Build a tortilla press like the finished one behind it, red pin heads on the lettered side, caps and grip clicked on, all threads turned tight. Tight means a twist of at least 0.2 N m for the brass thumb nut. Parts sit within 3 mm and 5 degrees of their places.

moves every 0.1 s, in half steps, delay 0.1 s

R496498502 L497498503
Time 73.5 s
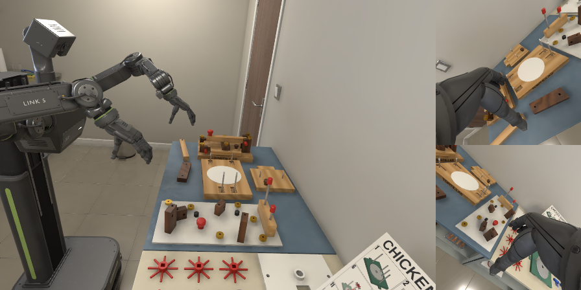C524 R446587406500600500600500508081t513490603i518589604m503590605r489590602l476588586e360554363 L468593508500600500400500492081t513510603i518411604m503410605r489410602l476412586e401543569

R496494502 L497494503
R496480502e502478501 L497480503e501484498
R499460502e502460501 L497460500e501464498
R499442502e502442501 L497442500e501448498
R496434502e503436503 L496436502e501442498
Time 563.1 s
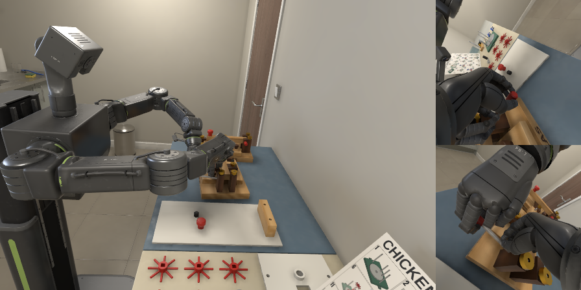C524 R505630464500600500486500599000t513536603i520544605m505544604r492536548l482534544e476578376 L488630461521598501494500600012t513474605i520449605m505449605r491464547l482465543e433577540

Rt500493501i500506501m501507501r500500503l500500502 L485498496
Rt500487502i501512501m501513502r500499503l500499503 L485498496
Rt500486502i500512501m500512501r500498506 L487498497
R497496497i500508500 L490498497
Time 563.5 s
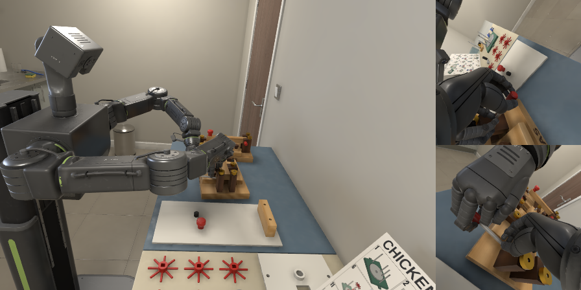C524 R505630464500600500486500599007t513531604i520550605m505550605r492535551l482534546e476578376 L487630461521598501494500600012t513474605i520449605m505449605r491464547l482465543e433577541

R497486497m500503500l500500501
R497472497l500500501
R498460499l500500501
R498456499l501500502
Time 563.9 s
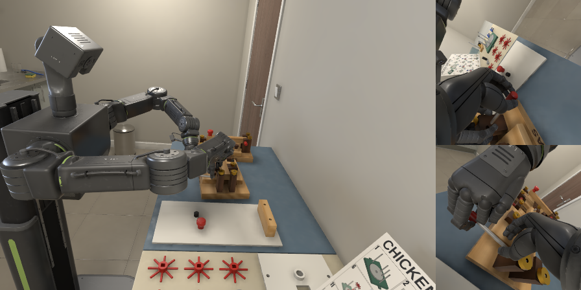C524 R505629464500600500486500599024t513521605i520558605m505558605r492533555l482533548e476577376 L486630461521598501494500600012t513474605i520449605m505449605r491464547l482465543e432577541

R498460499
R497470497
R497482497
hold
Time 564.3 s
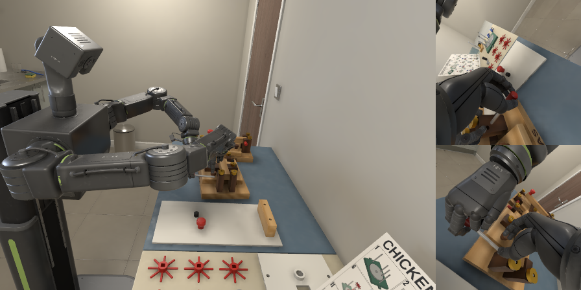C524 R505622464500600500486500599024t513521605i520558605m505558605r492533555l482533550e476574376 L486630461521598501494500600012t513474605i520449605m505449605r491464547l482465543e432577541

hold
hold
R491510498 L498500499501498496500
R487524497 L498500499501494493500
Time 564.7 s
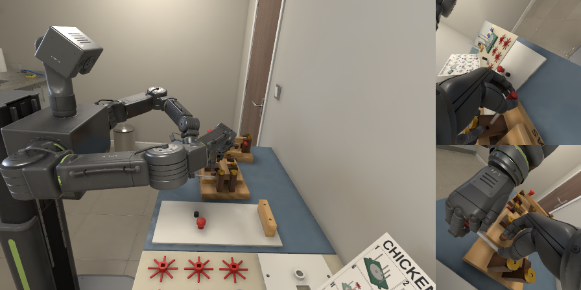C524 R505621464500600500486500599024t513521605i520558605m505558605r492533555l482533550e476574376 L486630461521598501494500600012t513474605i520449605m505449605r491464547l482465543e432577541

R484536497 L500500497502494491500
R487540497e503518500 L500498497501494493500
R491536498e502514504
R496528499
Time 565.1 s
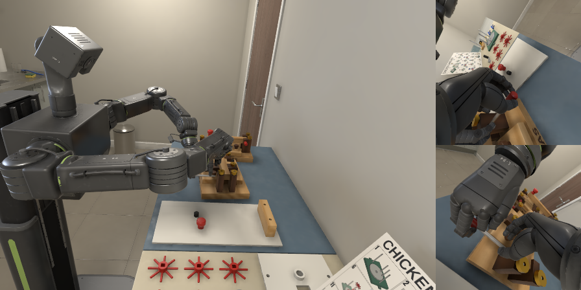C524 R503627464500600500486500599024t513521605i520558605m505558605r492533555l482533550e476576375 L486631461525597503491500600012t513474605i520449605m505449605r491464547l482465543e431576541

hold
R497506497
hold
hold
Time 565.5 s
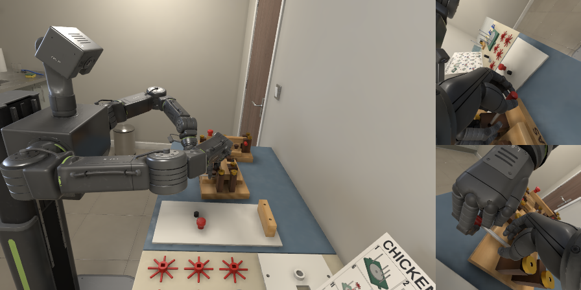C524 R503630464500600500486500599024t513521605i520558605m505558605r492533555l482533550e476577375 L486631461525597503491500600012t513474605i520449605m505449605r491464547l482465543e431577542

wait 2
R498500499500498500500t500506500i500495500m500495500
R498502499
Rt500506500i500495500m500494500
R497500497500502500500t500506500i500495500m500494500
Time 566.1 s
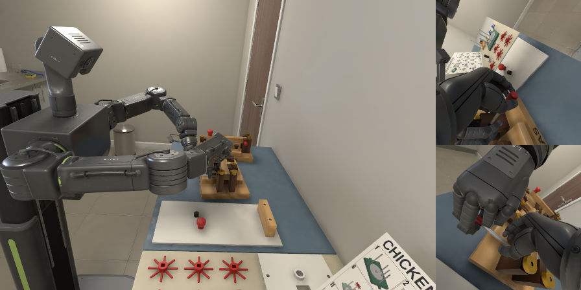C524 R503630464500600500486500599017t513525605i520554605m505554606r492533555l482533550e476578375 L486631461525597503491500600012t513474605i520449605m505449605r491464547l482465543e431577542

Rt500505500i500495500m500494500
Rt499506500i500495500m500494500 Lt500481494
Ri500494500m500494500
Rt500501499i500494500m500499499
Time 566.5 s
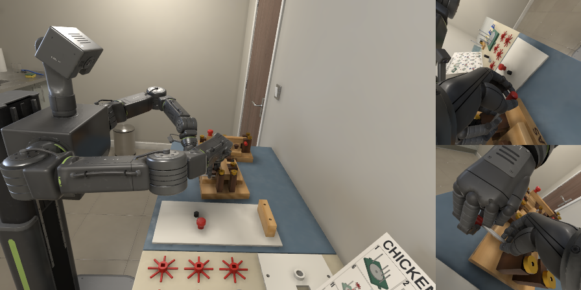C524 R503631464500600500486500599006t513530605i520549606m506548606r492533555l482533550e476578375 L486631461525597503491500600012t513474605i520449605m505449605r491464547l482465543e431577542

Rt500507498i499498499m500497498
Rt501512496i499498498m499496497r500501498l500500499
Rt501513496i499498498r500500497l500500498
Ri499496498m499495498
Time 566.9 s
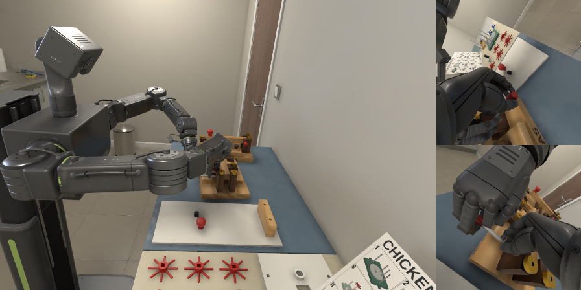C524 R503631464500600500486500599004t513530605i520547606m506547606r492534555l482533549e476578375 L486631461525597503491500600012t513474605i520449605m505449605r491464547l482465543e431577542

Rt501510497m500495498r500500498l500500498
Rr500500498l500500498
R498500499501498498500
Rr500500498l500501498
hold
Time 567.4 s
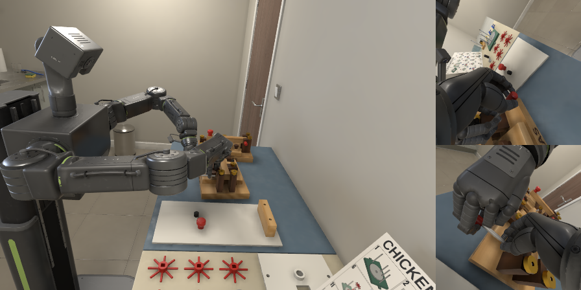C524 R503631464500600500486500599004t513531605i520547605m506547606r492534551l482533546e476578375 L486630461525597503491500600012t513474605i520449605m505450605r491464547l482465543e431577542

R497498497500500500500
Rr500501499l500500499
hold
R500498497500502500500 L498498499501502498500
R504496495500506497500 L503498500501506496500
R507496495r499501499 L506498499
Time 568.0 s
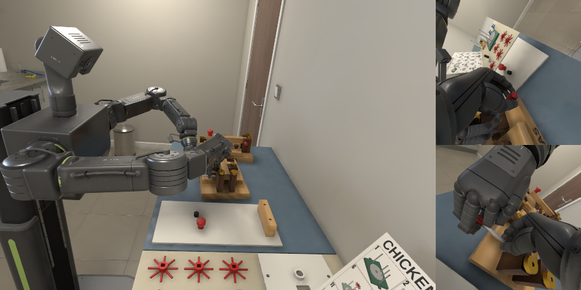C524 R503631464500600500486500599004t513531605i520547605m506547606r492535549l482534544e476578375 L486631461525597503491500600012t513474605i520449605m505450605r491464547l482465543e431577542

R507496495500506497500 L506498499500506497500
R505496497 L506498499
hold
R501496498
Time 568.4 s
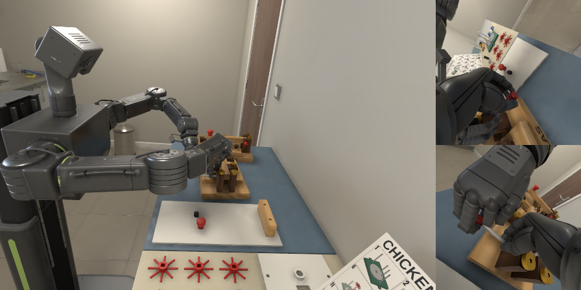C524 R505630463501600500489500599004t513531605i520547605m506547606r491535548l482534544e476577374 L487630461527596502494500600012t513474605i520449605m505450605r491464547l482465543e431577541

R500498500 L500498497
L500498497
R500500500
R500502497
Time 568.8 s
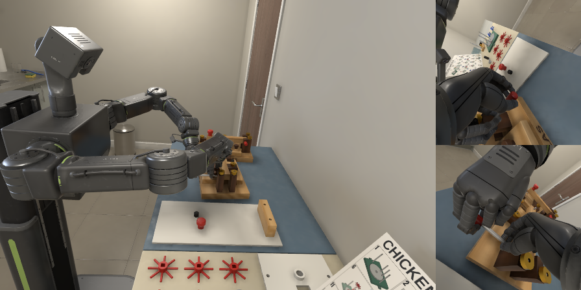C524 R505630464501600500489500599004t513531605i520547605m506547606r491535548l482534544e476577375 L488630461527596502494500600012t513474605i520449605m505450605r491464547l482465543e432577541

L498498499
R499500494
R499498494 L500498497
R501496496 L500498497
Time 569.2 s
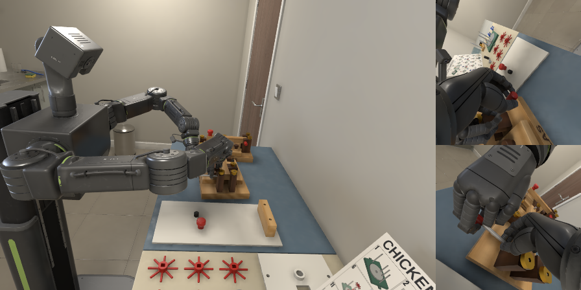C524 R505631463501600500489500599004t513531605i520547605m506547606r491535548l482534544e476577375 L488630461527596502494500600012t513474605i520449605m505450605r491464547l482465543e432577541

R500496497
R500496500 L501498498
R502498501
R503498500 L504498498
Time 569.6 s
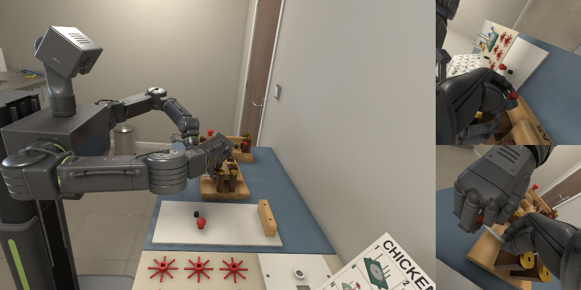C524 R505630463501600500489500599004t513531605i520547605m506547606r491535548l482534544e476577375 L488630461527596502494500600012t513474605i520449605m505450605r491464547l482465543e432577541

hold
R503498500 L504500498
hold
hold
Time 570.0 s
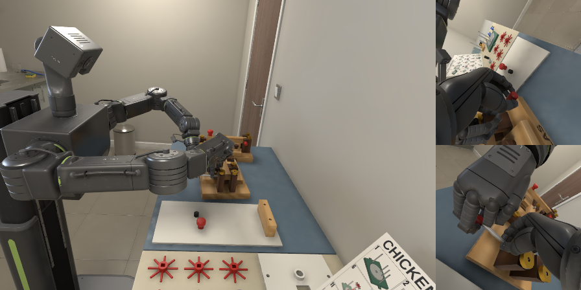C524 R506630463501600500489500599004t513531605i520547605m506547606r491535548l482534544e476578375 L489630461527596502494500600012t513474605i520449605m505450605r491464547l482465543e432577541

Rt499511497
L498498499
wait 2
R494500498501496506500 L494498495499496504500
R491502495501492508500 L492496494499492507500
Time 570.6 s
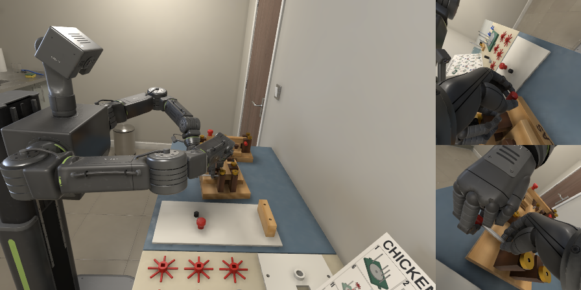C524 R506630464501600500489500599004t512531605i520547605m506547606r491535548l482534544e476578376 L489630462527596502494500600012t513474605i520449605m505450605r491464547l482465543e432577541

R490502497501492508500 L492496494501492508500
L495496493501496506500
R498500496499498502500 L498498496
R503500497 L501498498
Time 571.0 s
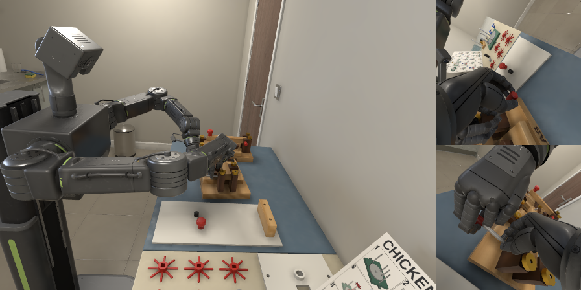C524 R505631464497600500486499599004t512531605i520547605m506547606r491535548l482534544e476579376 L488630461523597503491500600012t513474605i520449605m505450605r491464547l482465543e433577541

R503500500
R500500503 L501498498t501480493m499510496
R499500502
R498500499 L500498497
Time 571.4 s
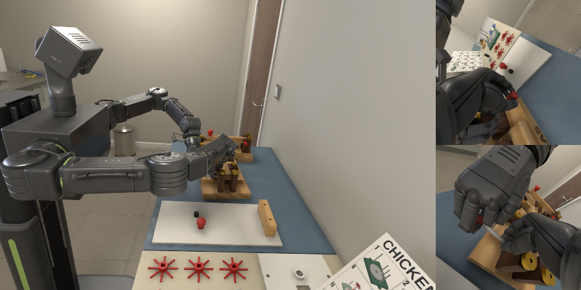C524 R506631464497600500485500599004t512531605i520547605m506547606r491535548l482534544e476580377 L489630461522597502491500600012t513474605i520449605m505450605r491464547l482465543e433577540

R499500494
R501498493
R499496494
R498494496 L498498499
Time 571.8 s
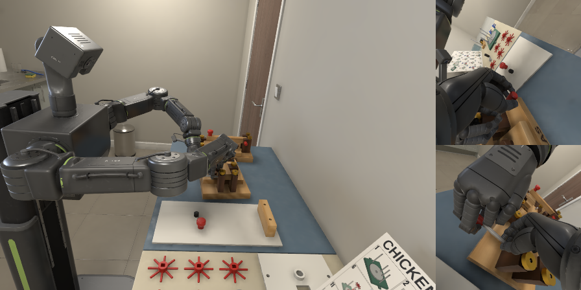C524 R506631464497600500485500599004t512531605i520547605m506547606r491535548l482534544e476580377 L489630461522597502491500600012t513474605i520449605m504450606r491464547l482465543e433577540

R498494499
R499496502
R497498503
R497500503
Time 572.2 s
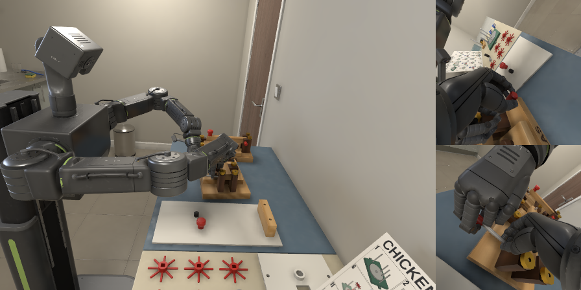C524 R506630464497600500485500599004t512531605i520547605m506547606r491535548l482534544e476580377 L489630461523597502491500600012t513474605i520449605m504450606r491464547l482465543e433577540

R498502499 L500500497
R498504496
R499502492
R499500492
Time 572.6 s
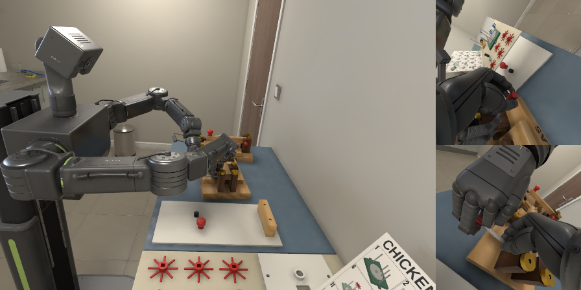C524 R506631464497600500485500599004t512531605i520547605m506547606r491535548l482534544e476580378 L489630461522597502491500600012t513474605i520449605m504450606r491464547l482465543e433577540

R499496494
R500494497 L498498499
R500492500
R499494502 L500498500
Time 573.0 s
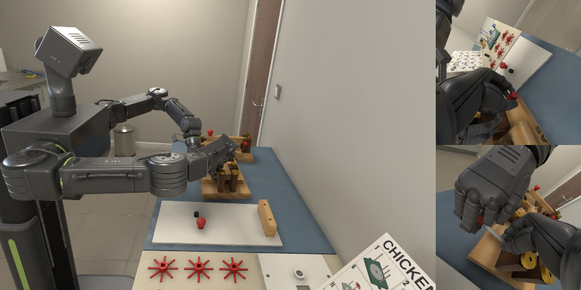C524 R506631463497600500485500599004t512531605i520548605m506547606r491535548l482534544e476580377 L489630461523597502491500600012t513474605i520449605m504450606r491464547l482465543e434577540

R500498500 L501498498
R501502498 L504498498
R503502500
R504500498 L504500498
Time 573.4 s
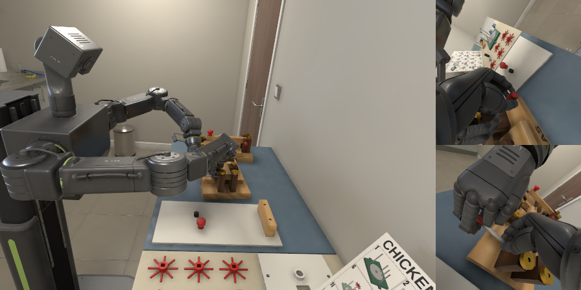C524 R506631464497600500485500599004t513531605i520548605m506547606r491535548l482534544e476580378 L489630461523597502491500600012t513474605i520449605m504450606r491464547l482465543e434577540

hold
Rt501511496i500496499 L501498498
hold
hold
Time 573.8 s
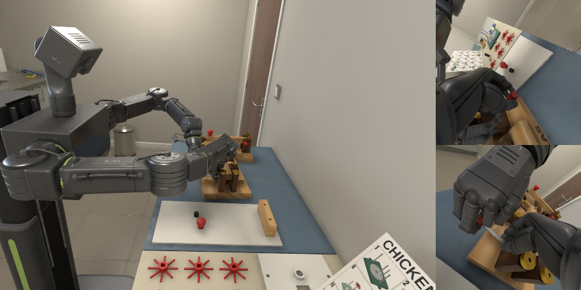C524 R507631464497600500485500599004t513531605i520548605m506547606r491535548l482534544e476581378 L490630461523597502491500600012t513474605i520449605m504450606r491464547l482465543e434577540

hold
R494498498501498498500 L494500495500496497500
R490498497500496497500 L489500494500494497500
R488498496
R490498497500496497500
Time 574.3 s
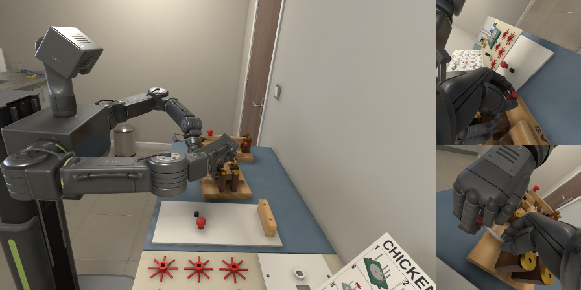C524 R507631464498600500485500599004t513531605i521547606m506547606r491535548l482534544e476580378 L490630461523597502489500599012t513474605i520449605m504450606r491464547l482465543e433577540

R497498497 L498498496
R501498496 L501498498
R503502497e499496507 L504498498t500480493i498509497m500510495
R503502497e499496507
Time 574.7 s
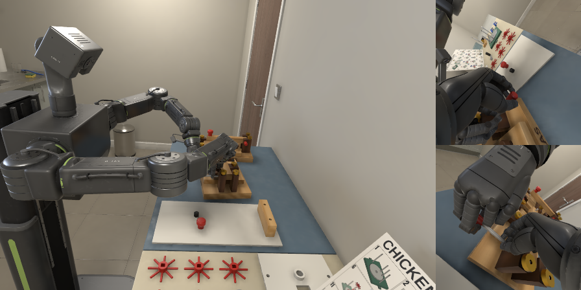C524 R506631464499600500483500599004t513531605i521548606m506547606r491535548l482534544e476580377 L489630461524597503488500599012t513474605i520449605m504450606r491464547l482465543e433577540

R500500497e499498504
R498494496
R498492496
R497492500
